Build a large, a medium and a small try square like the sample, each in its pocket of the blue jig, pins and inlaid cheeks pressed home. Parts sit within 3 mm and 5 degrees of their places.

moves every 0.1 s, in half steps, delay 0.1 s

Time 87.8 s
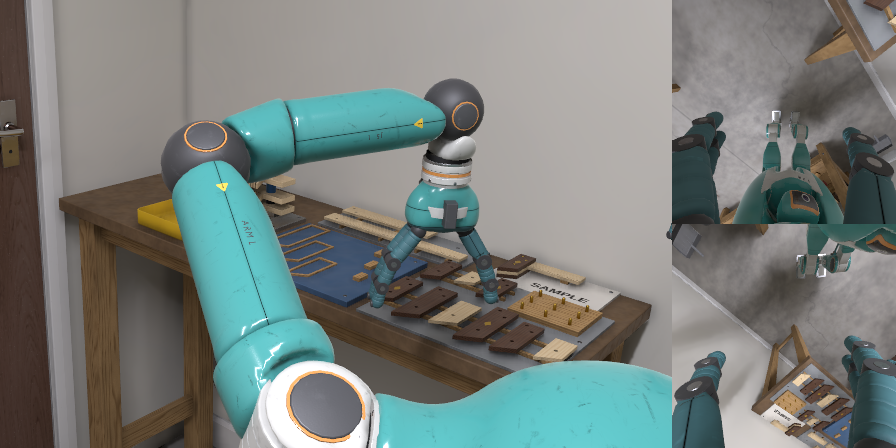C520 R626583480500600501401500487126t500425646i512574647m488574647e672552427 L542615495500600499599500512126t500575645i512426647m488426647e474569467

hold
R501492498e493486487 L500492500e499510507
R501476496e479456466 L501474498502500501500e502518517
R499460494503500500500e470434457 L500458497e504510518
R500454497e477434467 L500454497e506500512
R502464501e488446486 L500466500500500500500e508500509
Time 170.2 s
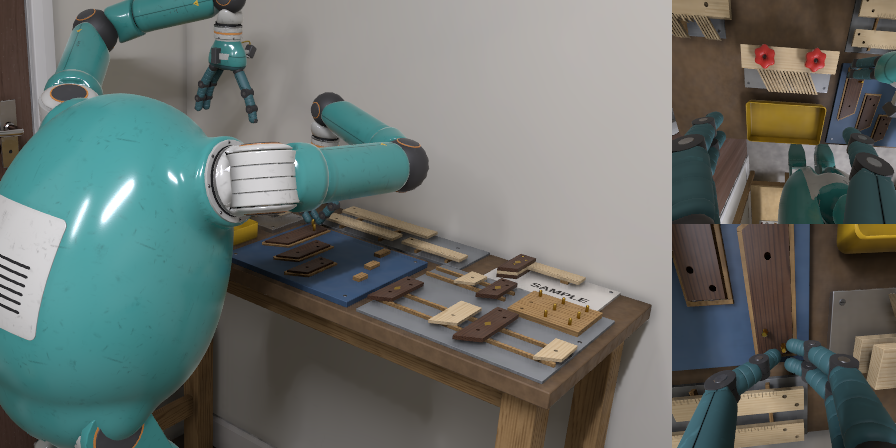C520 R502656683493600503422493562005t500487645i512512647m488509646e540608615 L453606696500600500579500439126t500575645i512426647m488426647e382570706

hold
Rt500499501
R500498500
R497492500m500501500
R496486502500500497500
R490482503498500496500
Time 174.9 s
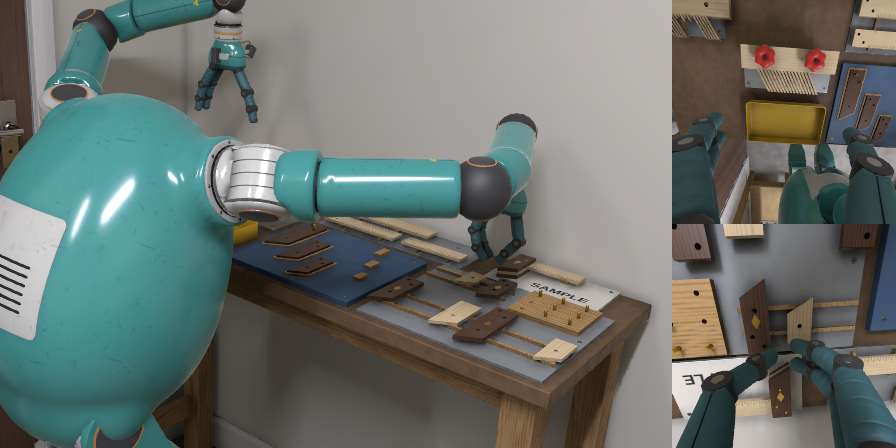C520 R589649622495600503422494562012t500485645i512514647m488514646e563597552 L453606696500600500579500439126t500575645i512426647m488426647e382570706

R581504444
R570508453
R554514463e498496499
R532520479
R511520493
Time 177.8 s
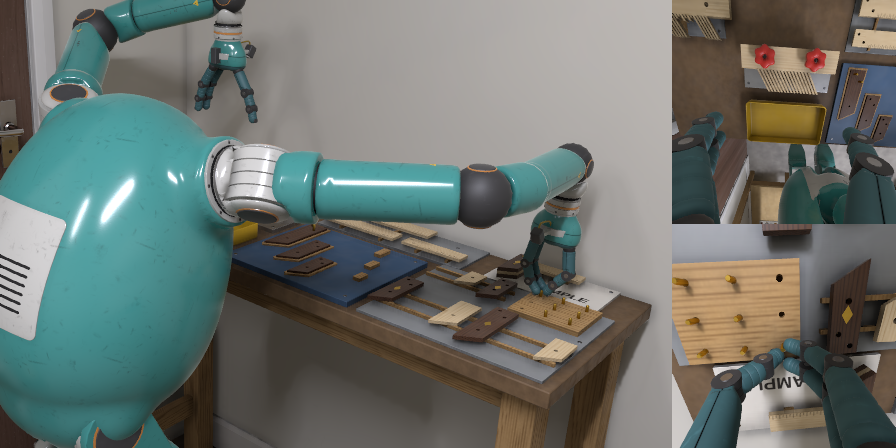C520 R608657609495600504422493562000t500492646i512508647m488506646e563599549 L453606696500600500579500439126t500575645i512426647m488426647e382570706

Rt500506497i500494497
Rt500506498i500493498m500497499
R500500500t500503499i500494498m500499500
Rt500501500m500501501
R500500500
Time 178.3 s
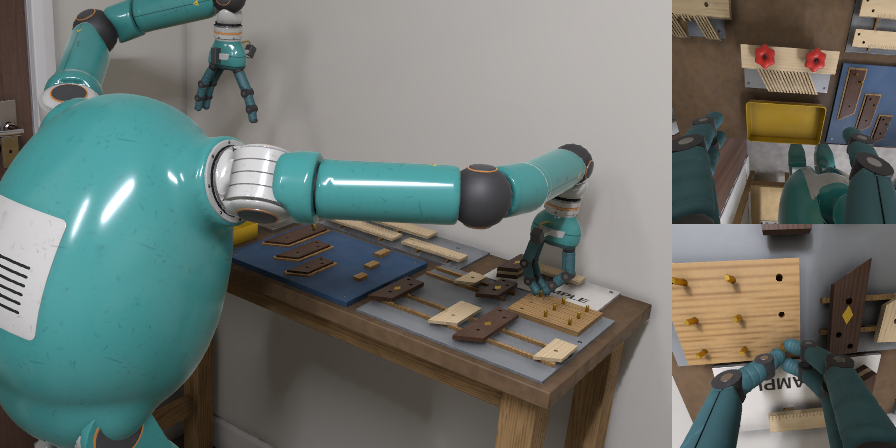C520 R608658609495600504422493562000t500493645i512508647m488504645e563599549 L453606696500600500579500439126t500575645i512426647m488426647e382570706

R500496500
R500488500t500502499i500495498
R500474500
R495460504
R471458515
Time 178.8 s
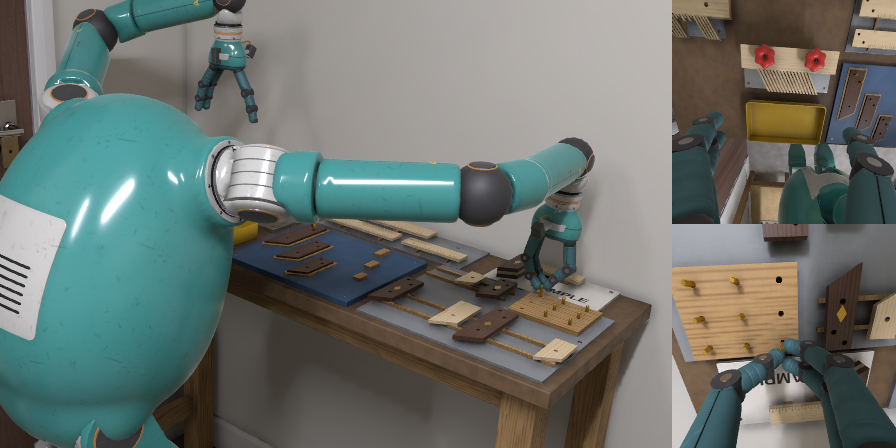C520 R608654609495600504422493562000t500492645i512507647m488505646e563598549 L453606696500600500579500439126t500575645i512426647m488426647e382570706

R444466527
R425480535
R413492541
R409500543
R409500543
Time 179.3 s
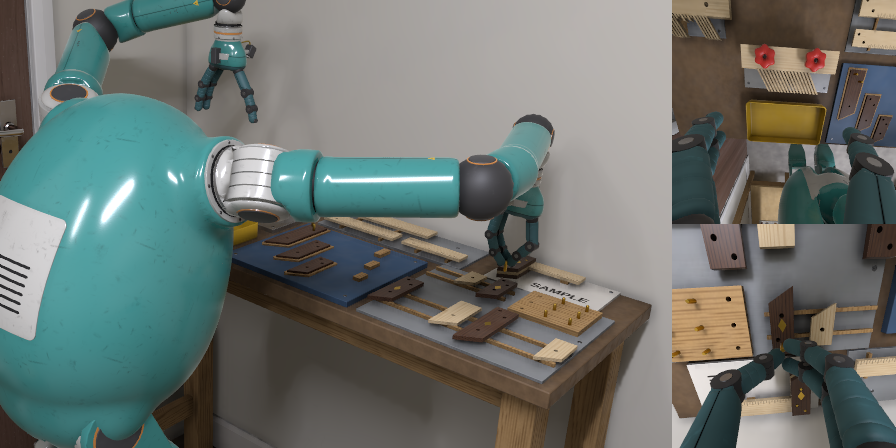C520 R590647618495600504422494562000t500492645i512507647m488505646e563595547 L453606696500600500579500439126t500575645i512426647m488426647e382570706

R409500543e502498517
R410500544
R410500544
R409500543
R409498543
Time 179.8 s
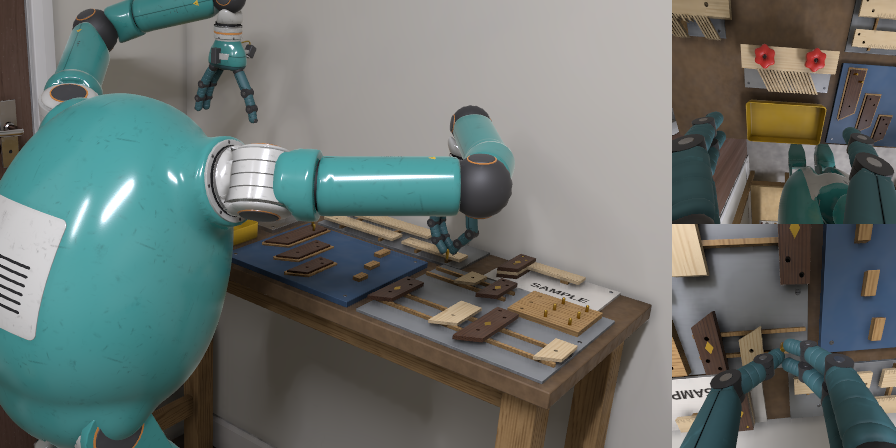C520 R564647630495600504422494562000t500492645i512507647m488505646e563596552 L453606696500600500579500439126t500575645i512426647m488426647e382570706

R409498543499500502500
R410498544e500508556
R411500543e496506560
R409500543e494510564
R409498543
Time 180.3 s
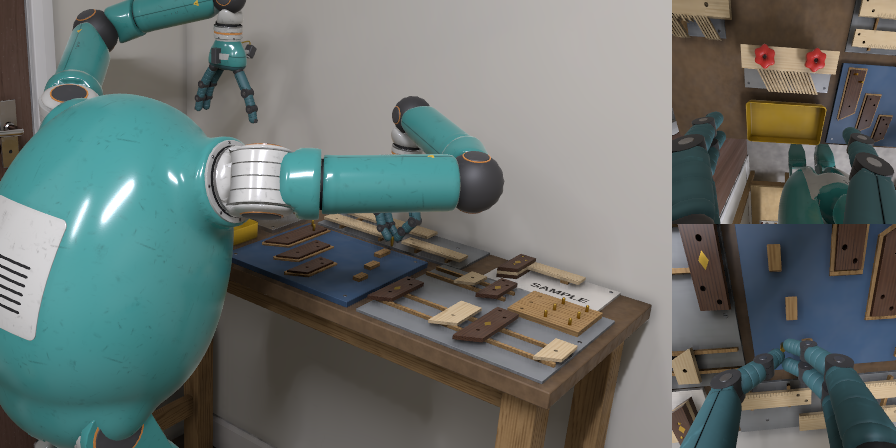C520 R539647641494600503422494562000t500492645i512507647m488505646e563599566 L453605696500600500579500439126t500575645i512426647m488426647e383570706

R409500543
R410500544
R411500543500500503500
R409498543
R409498543
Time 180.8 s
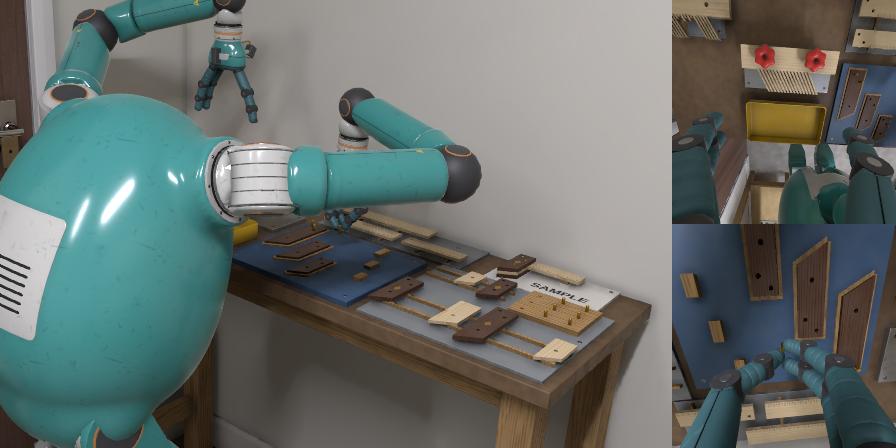C520 R513647653493600503422493562000t500492645i512507647m488505646e558602587 L453606696499600500579500439126t500575645i512426647m488426647e383570706

R411500543e457498578
R417504539e458496571
R429508533
R457520520
R481526508
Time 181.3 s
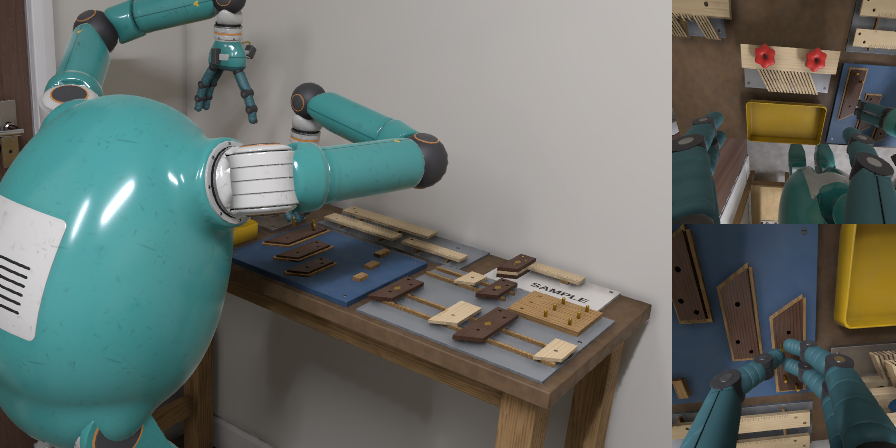C520 R491648663493600503422493562000t500492645i512507647m488505646e547603607 L453606696500600500579500439126t500575645i512426647m488426647e383570706

R494524501
R500512500
hold
hold
hold
hold
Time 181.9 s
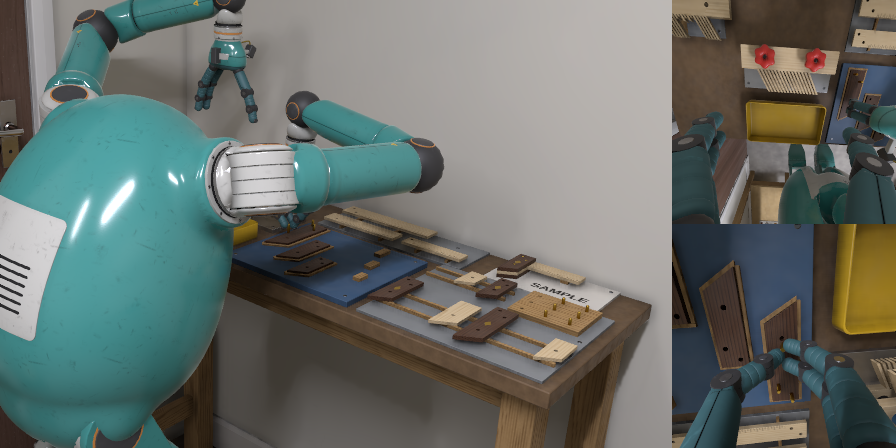C520 R490652664493600503422493562000t500492645i512507647m488505646e546606609 L453606696500600500579500439126t500575645i512426647m488426647e383570706

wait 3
R497504498
R494510495
R495510496
R498508499
R500508500
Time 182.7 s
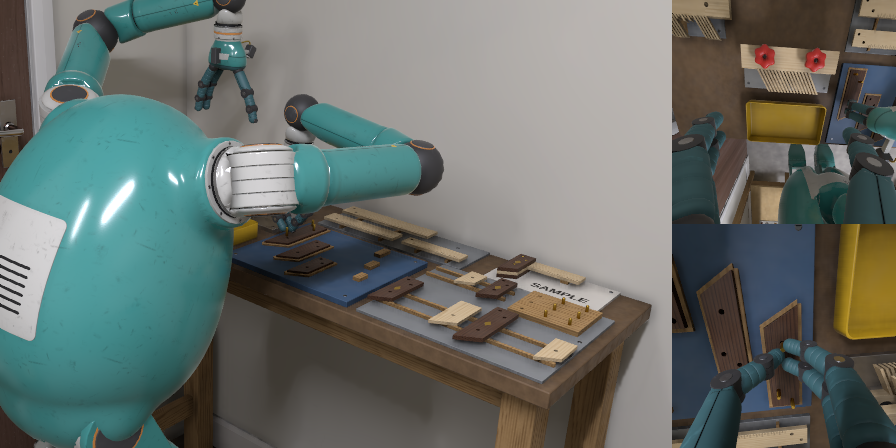C520 R489654663493600503422493562000t500492645i512507647m488505646e546607609 L453606696500600500579500439126t500575645i512426647m488426647e383570706

R500508500
hold
R500502500
R500502500
hold
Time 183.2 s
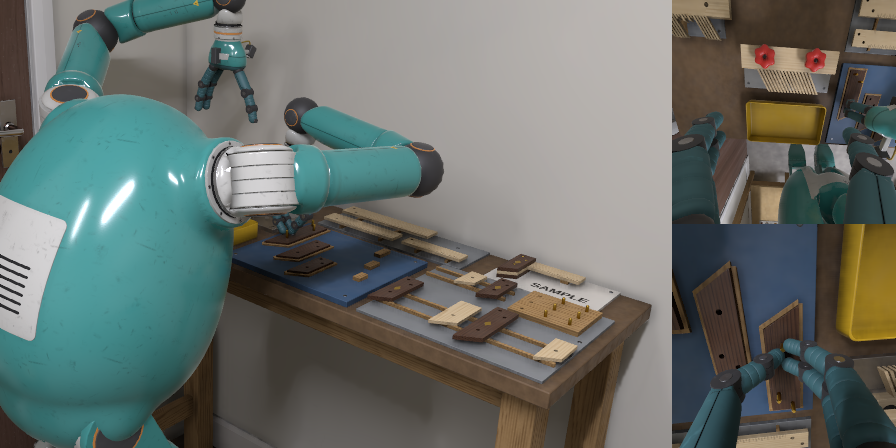C520 R489655663493600503422493562000t500492645i512507647m488505646e546607609 L453606696500600500579500439126t500575645i512426647m488426647e383570706

hold
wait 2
R500502500t500506498i500492497m500497499
R500504500t500506497i500493497m500497498
Rt500502499i500498499m500499499
Rt500498500i500501500m500502500
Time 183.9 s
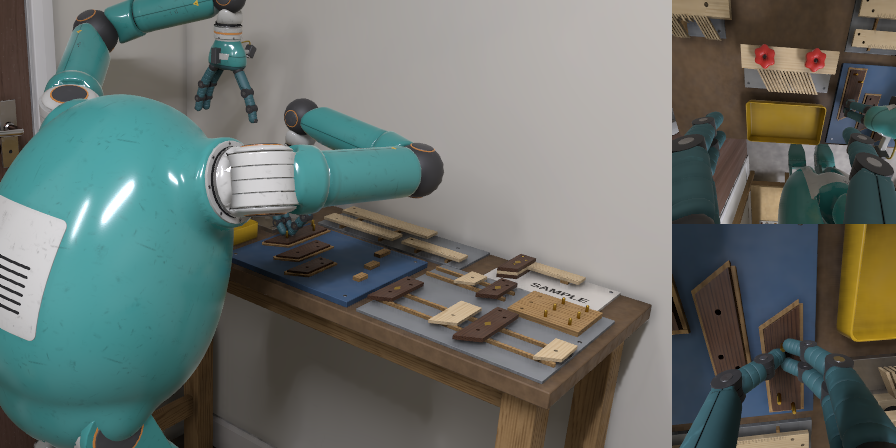C520 R489656663493600503422493562000t500493645i512507647m488503645e546608609 L453606696500600500579500439126t500575645i512426647m488426647e383570706

Rt500497500i500502500m500504501
Rt500496500i500503500m500505501
Rt500495501i500504500m500506501
Rt500494501i500505500m500507501
Rt500496500
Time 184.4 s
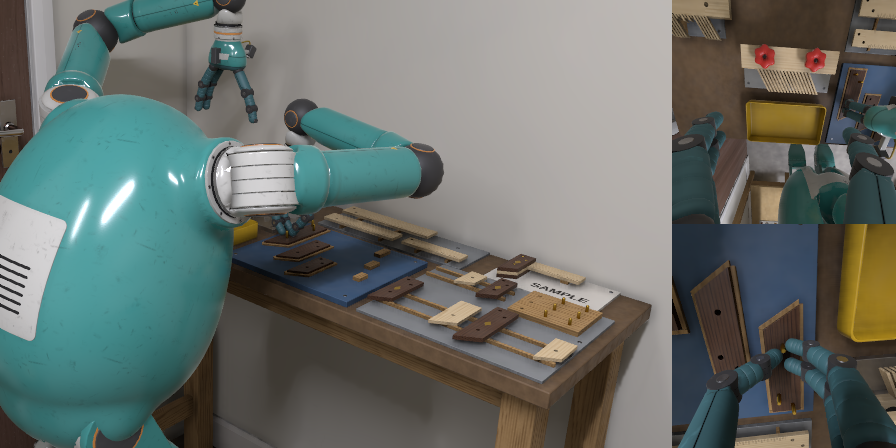C520 R489656663493600503422493562003t500489645i512511647m488508646e546608609 L453606696500600500579500439126t500575645i512426647m488426647e383570706

Ri500502499
Rm500502500
R500498500
R499492502498500499500
R496486502
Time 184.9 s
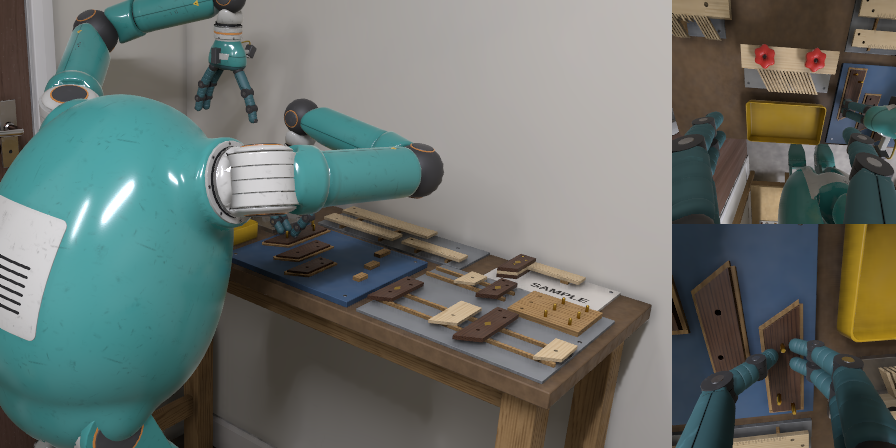C520 R489656663493600503422493562011t500485645i512514646m488514647e546608609 L453606696500600500579500439126t500575645i512426647m488426647e383570706

R492482504498500496500
R488484503498500493500
R485490503497500490500
R485496503496500492500
R490502503
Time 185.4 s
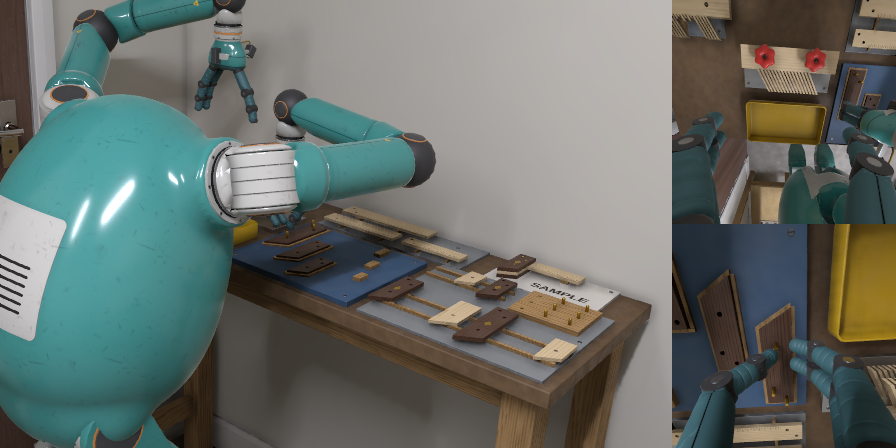C520 R486652664499600501422499562011t500485645i512514646m488514647e543605613 L453606696500600500579500439126t500575645i512426647m488426647e383570706

R496506502
R500508500
R500510500501500498500
R500510500
R501510498
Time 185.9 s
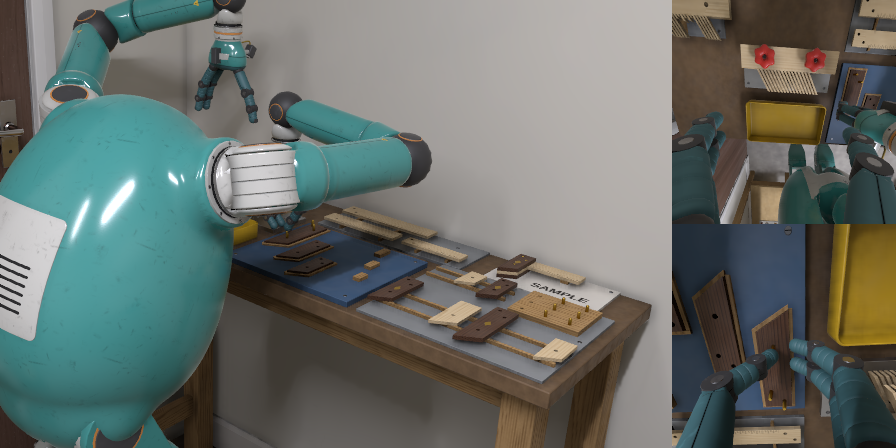C520 R485654664500600500422500562011t500485645i512514646m488514647e541605614 L453606696500600500579500439126t500575645i512426647m488426647e383570706

R501514498t500499501
R501518498
R498522499
R500524500t500497502
R500524500t500496503
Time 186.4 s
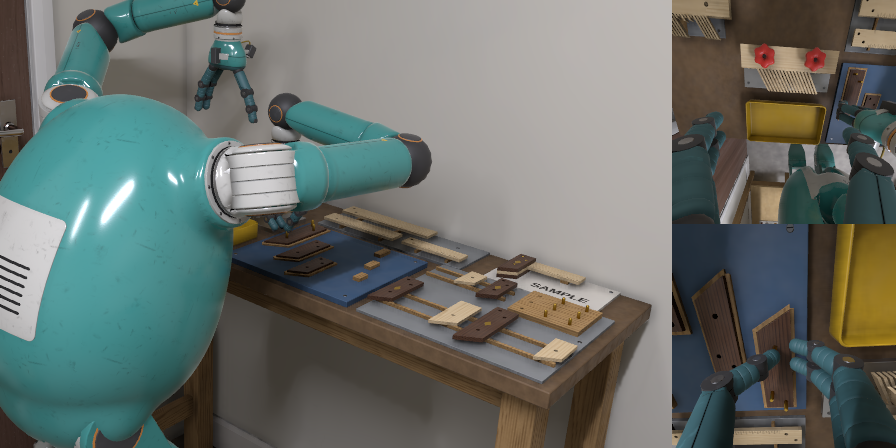C520 R486654664501600500422501562009t500487644i512514646m488514647e541605614 L453606696500600500579500439126t500575645i512426647m488426647e383570706

hold
Rt500495504
hold
R498520499t500494504
R498504499t500493504
R504486498t500493504
R528472484500500503500t500493504
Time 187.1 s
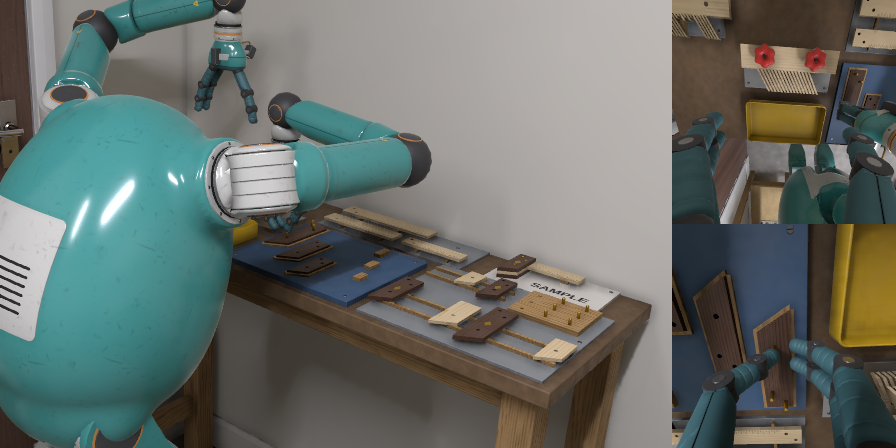C520 R486654664501600500422501562011t500485646i512514646m488514647e541605615 L453606696499600500579500439126t500575645i512426647m488426647e383570706

R554466466t500499500
R574480451t500503498
R583494445500500503500t500504497
R588500445t500503498e553494405
R590502443e547490403
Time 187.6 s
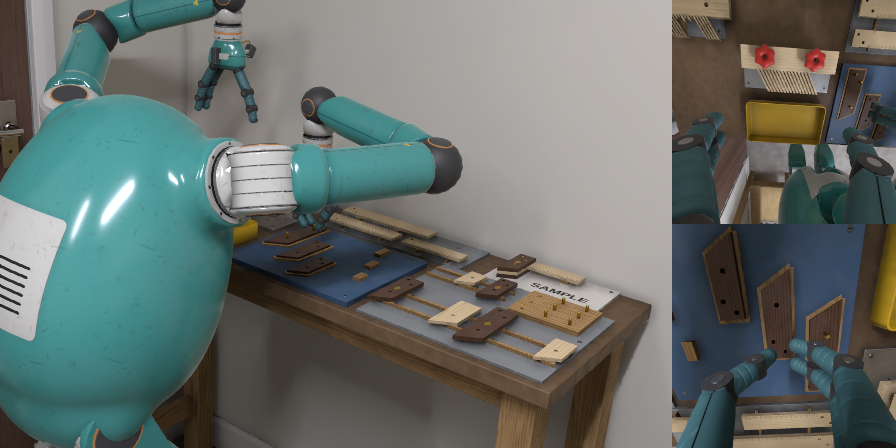C520 R503648653499600501422499562012t500484646i512514646m488514647e552603600 L453606696500600500579500439126t500575645i512426647m488426647e383570706

R588502445500500500500e539490404
R587504443e532492403
R587498443502500501500e522486403
R587502443e516486401
R588502445e508482408
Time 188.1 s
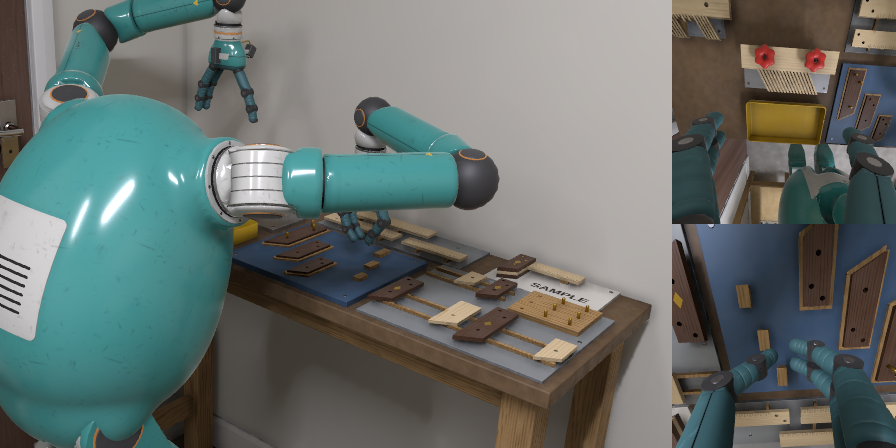C520 R530649635498600502422497562012t500485645i512514646m488514647e563599567 L453605696500600500579500439126t500575645i512426647m488426647e382570706

R588502445499500502500e503480411
R586500445
R588500445502500501500
R587502443
R587502443
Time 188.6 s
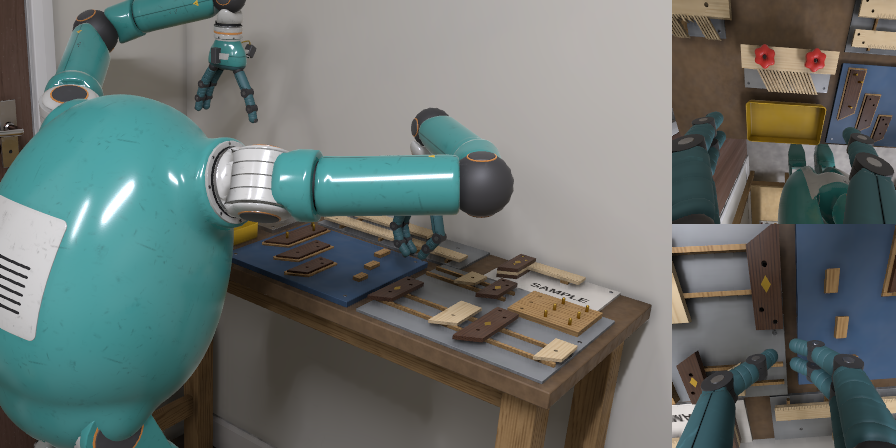C520 R553649622497600503422496562012t500485645i512514646m488514647e563594547 L453605696500600500579500439126t500575645i512426647m488426647e383570706

R588500445500500500500
R588502445
R587502443499500502500
R587500443500500503500
R588500445
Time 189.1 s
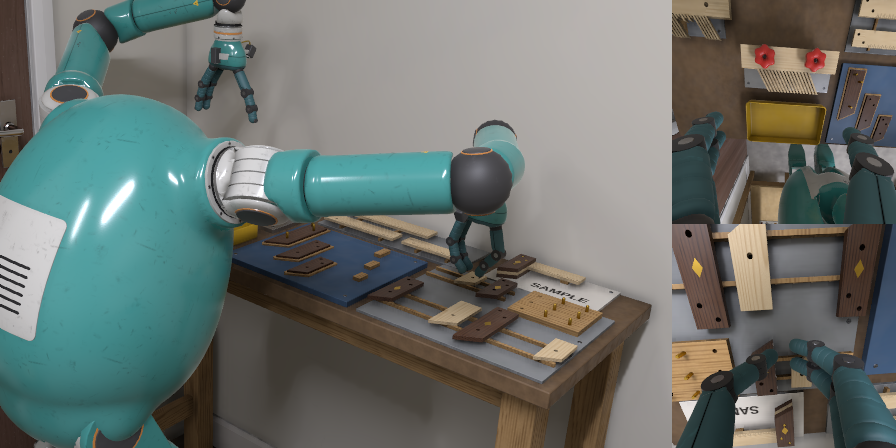C520 R577649606495600503422494562012t500485645i512514646m488514647e559589533 L453606696500600500579500439126t500575645i512426647m488426647e382570706

R588502445
R586502445500500500500
R582502447
R570510455e500502503
R553516468500498500500
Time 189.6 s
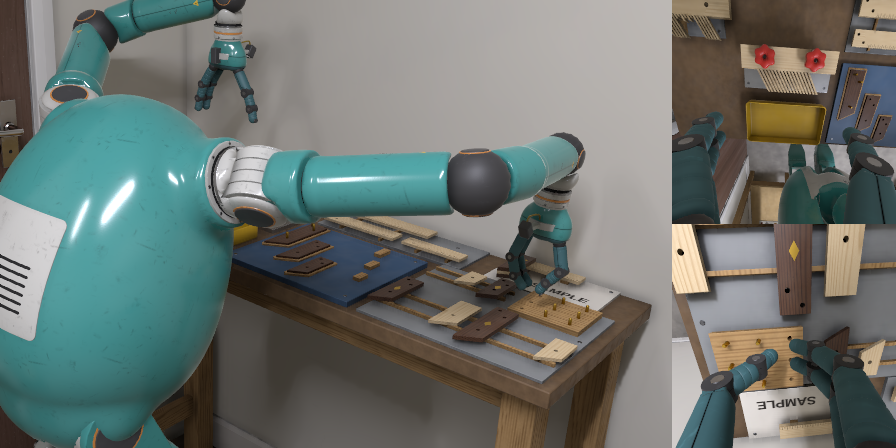C520 R601650591494600504422493562012t500485645i512514646m488514647e558588530 L453606696500600500579500439126t500575645i512426647m488426647e383570706

R529520482
R508522493
R500512500
hold
hold
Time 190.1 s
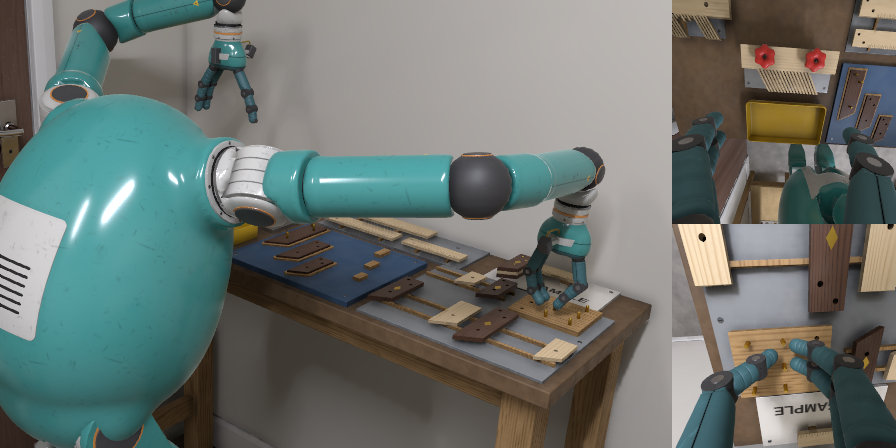C520 R606654588494600504421493562012t500485645i512514646m488514647e558590531 L453606696500600500579500439126t500575645i512426647m488426647e383570706

hold
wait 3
R500504500
R500508500
R498514499
R498516499
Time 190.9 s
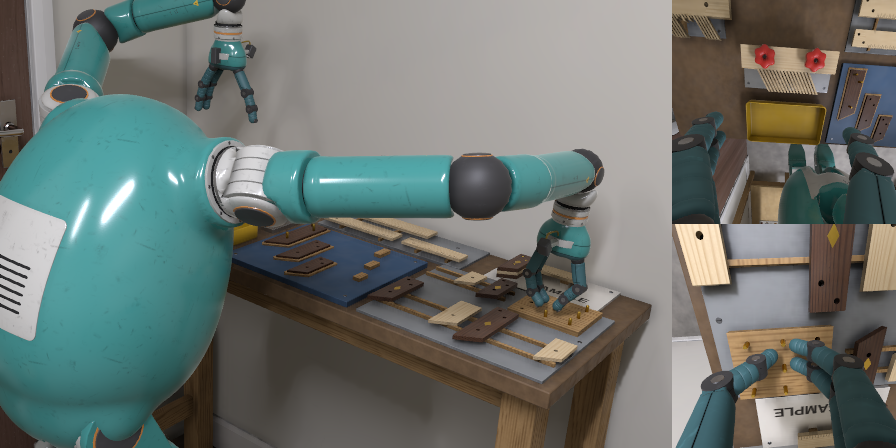C520 R606655588494600504422493562012t500485645i512514646m488514647e558590531 L453606696500600500579500439126t500575645i512426647m488426647e383570706

R500512500
R500510500
hold
R500504500
Rt500504500i500497500m500496500
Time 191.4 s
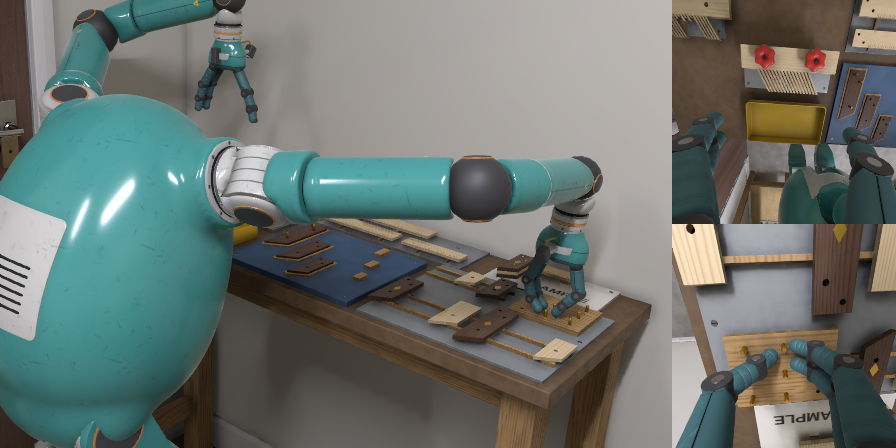C520 R606658588494600504422493562011t500485645i512514646m488514647e559591531 L453606696500600500579500439126t500575645i512426647m488426647e383570706

Ri500496500m500495500
Rt500504500i500496500m500495500
Rt500504500i500496500m500495500
Rt500504500i500496500m500495500
Rt500504500i500496500m500495500
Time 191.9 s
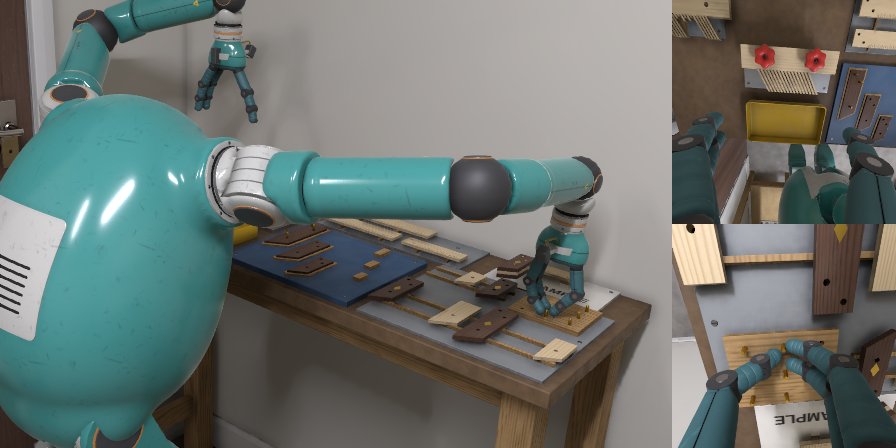C520 R606658588494600504422493562002t500490645i512509646m488508647e559591531 L453606696500600500579500439126t500575645i512426647m488426647e383570706

Rt500504500i500495500
Rt500501499i500499499m500499499
Rt500504498i500496498m500497498
Rt500505497i500495497m500497498
Rt500506498m500497499
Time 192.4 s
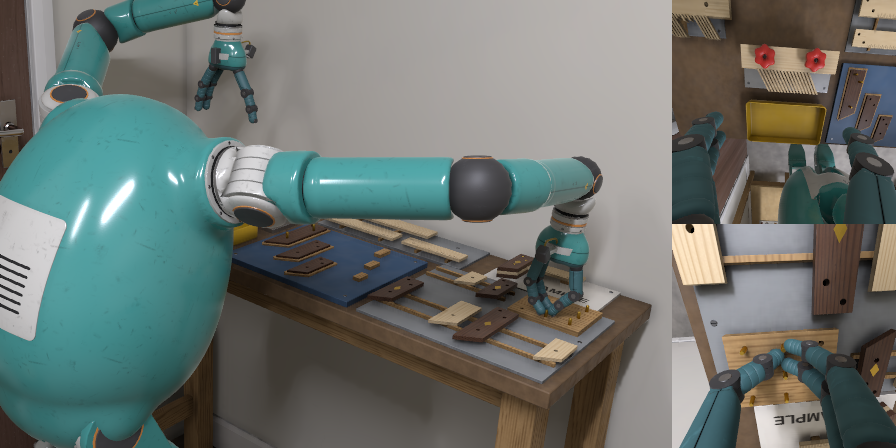C520 R606658588494600504422493562000t500492645i512508647m488504646e559591531 L453606696500600500579500439126t500575645i512426647m488426647e383570706

R500500500t500505498
R500496500i500495498
R500488500t500503498
R502472501t500501500i500497499m500500499
R498460503m500501500
